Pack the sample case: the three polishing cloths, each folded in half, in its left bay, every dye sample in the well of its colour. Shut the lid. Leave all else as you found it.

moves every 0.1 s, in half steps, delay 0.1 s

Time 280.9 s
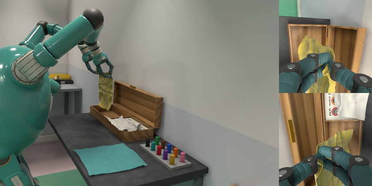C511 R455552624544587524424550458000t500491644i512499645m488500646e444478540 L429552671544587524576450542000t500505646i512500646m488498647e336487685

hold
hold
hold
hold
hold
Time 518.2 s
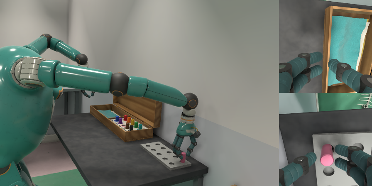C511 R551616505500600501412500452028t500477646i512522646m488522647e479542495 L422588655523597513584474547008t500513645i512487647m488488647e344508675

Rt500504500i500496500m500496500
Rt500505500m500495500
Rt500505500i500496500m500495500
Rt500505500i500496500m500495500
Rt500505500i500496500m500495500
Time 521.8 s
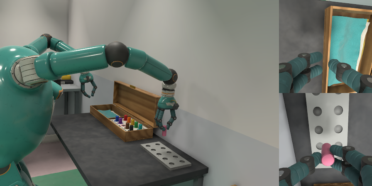C511 R529595533500600500412500452011t500487645i512515646m488514647e475512487 L422588655523597513585474547008t500513645i512487647m488488647e344508675

R455500557
R455500555
R455500555e497482528
R457500555
R455500557
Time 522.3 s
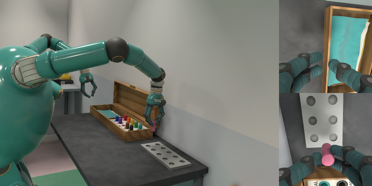C511 R518595548500600501412501452011t500487645i512515646m488514647e475508493 L422588655523597513585474547008t500513645i512487647m488488647e344508675

R455500555
R457500555
R457500555
R455500555
R455500555
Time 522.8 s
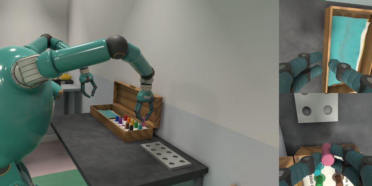C511 R506595563500600501412501452011t500487645i512515646m488514647e474506502 L422588655523597513584474547008t500513645i512487647m488488647e344508675

R455500557
R455500557500500502500
R455500555
R457500555
R455500555500500500500e486494551
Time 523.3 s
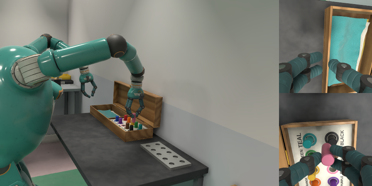C511 R494595578500600500412500452011t500487645i512515646m488514647e472506514 L422588655523597513585474547008t500513645i512487647m488488647e344508675

R455502555
R457512553
R462524548
R472536535
R483538522
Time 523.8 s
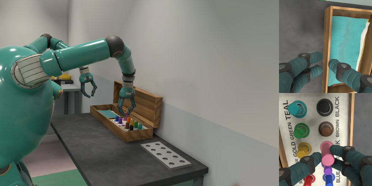C511 R483600591500600500412500452011t500487645i512515646m488514647e469508526 L422588655523597513585474547008t500513645i512487647m488488647e344508675

R493532509
R498524502
R500512500
Rt500508497i500492497
hold
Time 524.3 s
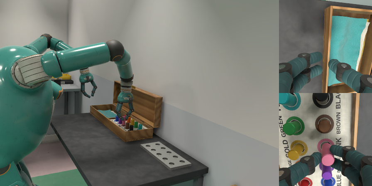C511 R482606593500600500412500452011t500487645i512515646m488514647e469511528 L422588655523597513585474547008t500513645i512487647m488488647e344508675

hold
R500504502
R502508502t500507498i500494498m500493498
R502510502m500494498
R500510500
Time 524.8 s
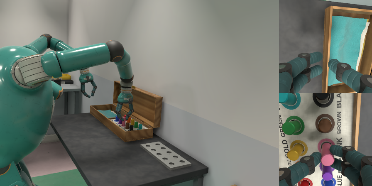C511 R482607593500600500412500452011t500486646i512514646m488513647e469512529 L422588655523597513584474547008t500513645i512487647m488488647e344508675

R500512500t500507497
R500514500
R500514500
R500512500
R500512500
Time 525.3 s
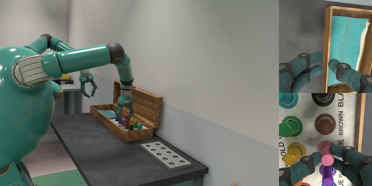C511 R482610593500600500412500452011t500486646i512514646m488513647e469514530 L422588655523597513585474547008t500513645i512487647m488488647e344508675

R500510500
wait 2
Rt500505498i500496498m500495498
Rt500502499i500499499m500498499
Rt500499500i500501500m500501500
Rt500498500i500502500m500502500
Rt500497500i500503500m500503500
Rt500496500i500504500m500504500
Rt500493500i500507500m500507500
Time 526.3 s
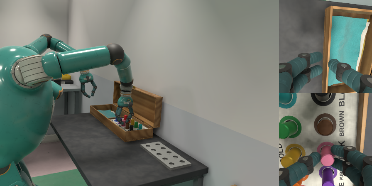C511 R482612593500600500412500452017t500483646i512517646m488516647e469515530 L422588655523597512585474547008t500513645i512487647m488488647e344508675

Ri500504501
hold
Rm500501500
hold
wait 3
R500488500 L506494497t500507500i500494499m500493500
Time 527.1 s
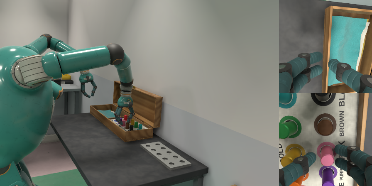C511 R482612593500600500412500452028t500477646i512522647m488522647e469515530 L422588655523597513584474547008t500513645i512487647m488488647e344508675

R500476500 L513486493
R500466500 L523476491i500495500
R500464498 L532468488
R499468492 L542460485
R496476483 L551456480i500499500
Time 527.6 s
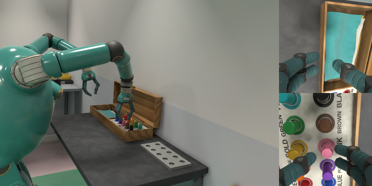C511 R482604593500600501412500452028t500477646i512522647m488522647e469510527 L428582653523597512585474547021t500520645i512482647m488481647e350505674

R496474469 L555456478
R495470455 L555458478
R493468439500500496500 L557460481
R493470427501500494500e498448433 L559462481
R494472419503500494500e495450425 L559464481e555482474
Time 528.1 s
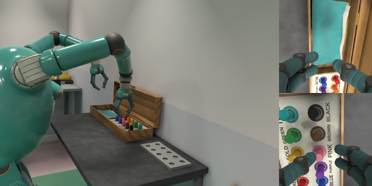C511 R481597581502600501412502452028t500477646i512522647m488522647e469500514 L443571647523597512585474547022t500520645i512481647m488481647e364502669

R494476413502500496500 L561466479
R495480411502500496500 L563468479
R495484411503500494500 L565470478
R492484412503500494500e491488406 L567470480
R492486412501500494500e490498400 L569472482
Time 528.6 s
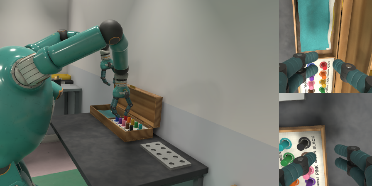C511 R479591558507600505413508452028t500477646i512522647m488522647e467492490 L460562642523597512585474547022t500520645i512481647m488481647e379499661

R490488412501500494500e489512394 L568480484
R488488412503500494500e483524389 L568486488
R486488412502500496500 L569494494
R486490414503500494500e465528391 L569500498
R485494424e465534405 L562508501
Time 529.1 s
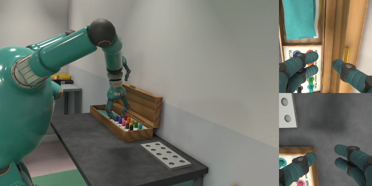C511 R476587534512599507413514452028t500477646i512522647m488522647e461497460 L478558639523597512585474547022t500520645i512481647m488481647e395501650

R487496438500500496500 L552508504
R491496457 L538506505
R493498471500500498500 L526506505
R498498486
hold
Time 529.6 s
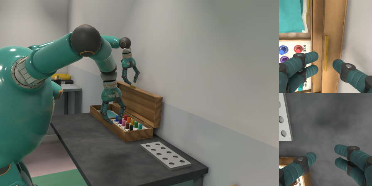C511 R473586521515598509414518453028t500477646i512522647m488522647e454503446 L489559639523597512585474547022t500520645i512481647m488481647e403506644

hold
hold
L502504502
L504508502
L503516504
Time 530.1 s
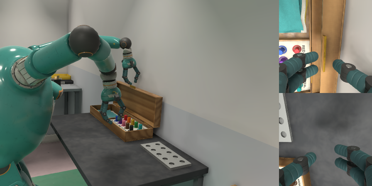C511 R473586521515598508414517453028t500477646i512522647m488522647e454502447 L490560640523597512584474547022t500520645i512481647m488481647e403506644

L503518504
L502520502
L500520500
L500518500
L500512500
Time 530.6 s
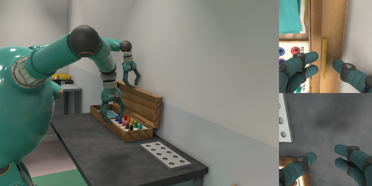C511 R473586521515598508414517453028t500477646i512522647m488522647e454502447 L490565640523597512585474547022t500520645i512481647m488481647e403508645

hold
hold
hold
L500500500t500496500i500505500m500505500
hold
Lt500496500i500505500m500505500
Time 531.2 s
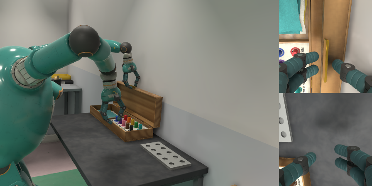C511 R473586521515598508414517453028t500477646i512522647m488522647e454502447 L490566640523597512584474547016t500517645i512484647m488484647e403509645

Lt500496500i500505500m500505500
Lt500496500i500505500m500505500
Lt500496500i500505500m500505500
Lt500496500i500505500m500506500
Lt500496500i500505500m500506500
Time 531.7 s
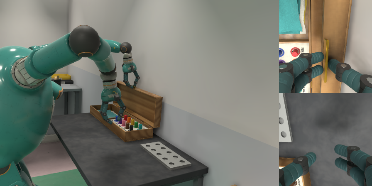C511 R473586521515598508414517453028t500477646i512522647m488522647e454502447 L490566640523597512584474547004t500512645i512490647m488491647e403509645

Lt500496500i500501499m500501499
Lt500496498i500504498m500504498
Lt500492496i500507497m500508496
Lt500488494i500511496m500511495
hold
Li500510496m500511496
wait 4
L498500500
L494500497
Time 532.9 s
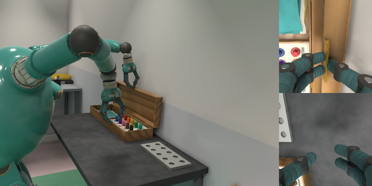C511 R473586521515598508414517453028t500477646i512522647m488522647e454502447 L490566640523597512585474547000t500510645i512492647m488493647e403509645

L493500495
L489500495502500498500
L487500492
L483500492502500498500
L481500492500500496500
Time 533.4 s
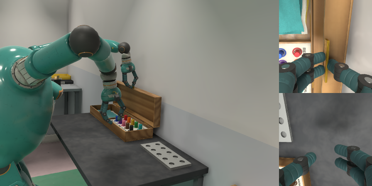C511 R473586521515598508414517453028t500477646i512522647m488522647e454502447 L487566639524596513584473546000t500510645i512493646m488493647e400507647

L481500490500500496500
L479502489502500498500
L477502489502500496500
L475504489502500496500
L475504487502500496500
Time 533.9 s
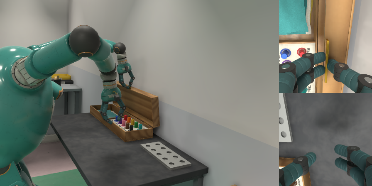C511 R473586521515598508414517453028t500477646i512522647m488522647e454502447 L482567636527595515583469546000t500510645i512493646m488493647e395504651

L475504489e483488510
L477506489500500496500e483486508
L477506489503500494500
L475508489505500493500
L475510489507500489500
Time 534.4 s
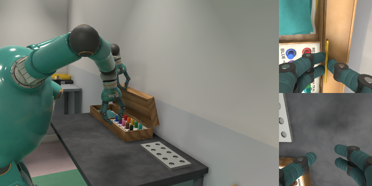C511 R473586521515598508414517453028t500477646i512522647m488522647e454502447 L476568633531593517582464545000t500509645i512493646m488493647e391501654

L477510489508500487500
L477512489508500487500
L477512489508500487500
L475514489508500487500
L477514491508500487500
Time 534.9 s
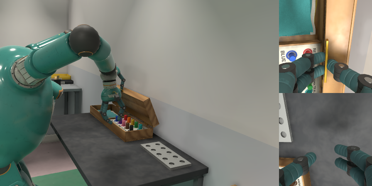C511 R473586521515598508414517453028t500477646i512522647m488522647e454502447 L470571629543587524577451542000t500509645i512493646m488493647e386499656

L479514491508500487500
L479514491506500485500e491496505
L477516491506500485500
R498500500 L479516491508500487500
L481516492508498487500
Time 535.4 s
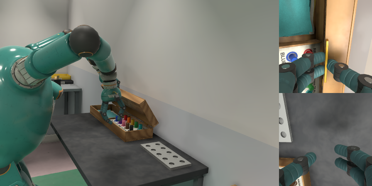C511 R473586521515599508414517453028t500477646i512522647m488522647e454502447 L465575626554579529569438538000t500509645i512493647m488493647e385499658

L481516492508498487500
L487510494
hold
hold
L494504499502500496500
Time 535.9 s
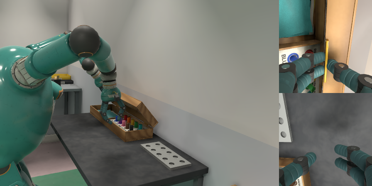C511 R473586521515598508414517453028t500477646i512522647m488522647e454502447 L462578625560573533564432536000t500509645i512493647m488493647e386501658

L490508497505500493500
L485514494507500491500e510508497
L483516494508500487500e513512495
L483520494508500485500e517520496
L483520494508500485500
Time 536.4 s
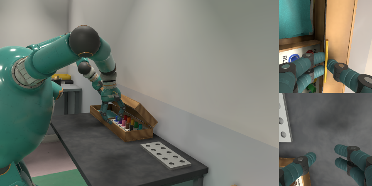C511 R473586521515598508414517453028t500477646i512522647m488522647e454502447 L459581623566566536558425532000t500509645i512493647m488493647e389504657

L483520494508500487500
L487516494508498487500
L485518494507498489500
L487520494507500489500
L486520496507500489500
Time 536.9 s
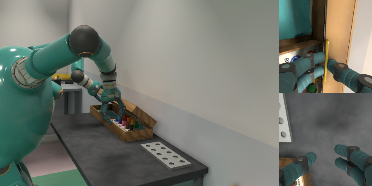C511 R473586521515598508414517453028t500477646i512522647m488522647e454503447 L456586621573555540548417526000t500509645i512493647m488493647e395512656

L486520496508500487500
L488520497508498487500e524530487
L489520495505498489500e524526481
L489522495505498489500e535508464
L486524496507500489500e545492443
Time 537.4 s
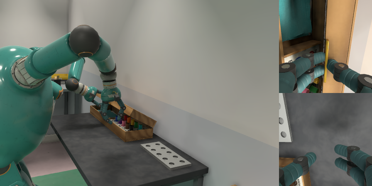C511 R473586521515598508414517453028t500477646i512522647m488522647e454502447 L453591620579544543539410522000t500509645i512493646m488493647e401519651

L488522497507500489500e549486431
L490520499507498489500e547492429
L490518499507498491500e535506444
L490518499505500493500e522516464
L490520499e517520474
